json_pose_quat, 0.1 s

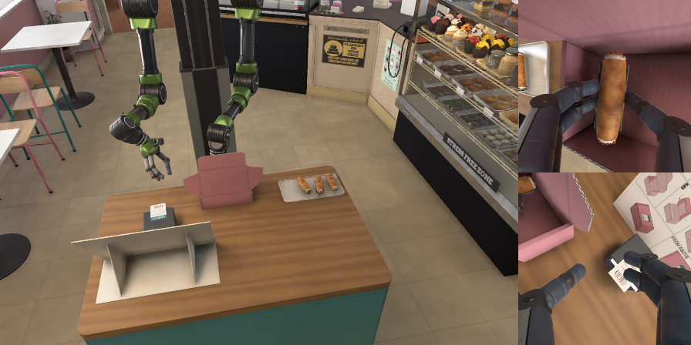R 556 -212 193, 54 37 -76, 81 -49 33, 45, tips 0 -31 145, 12 31 147, -12 30 146. L 523 68 65, 34 47 -81, 0 -87 -50, 29, tips 0 31 145, 12 -15 146, -12 -15 146. Base. Camera 1808 10 1123, -78 10 -62, 16 99 -4
{"right": {"position": [0.556, -0.212, 0.193], "rotation": [0.013, -0.792, -0.503, -0.347], "gripper": 0.045, "thumb": [0.000, -0.031, 0.145], "index": [0.012, 0.031, 0.147], "middle": [-0.012, 0.030, 0.146]}, "left": {"position": [0.523, 0.068, 0.065], "rotation": [0.255, -0.951, 0.046, -0.166], "gripper": 0.029, "thumb": [0.000, 0.031, 0.145], "index": [0.012, -0.015, 0.146], "middle": [-0.012, -0.015, 0.146]}, "base": [0.000, 0.000, 0.000]}

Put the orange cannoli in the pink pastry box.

{"right": {"thumb": [0.000, -0.032, 0.145], "middle": [-0.012, 0.031, 0.146]}, "left": {"position": [0.523, 0.077, 0.033], "rotation": [0.254, -0.952, 0.046, -0.167], "gripper": 0.014, "thumb": [0.000, 0.025, 0.144], "index": [0.012, -0.010, 0.144], "middle": [-0.012, -0.011, 0.145]}}
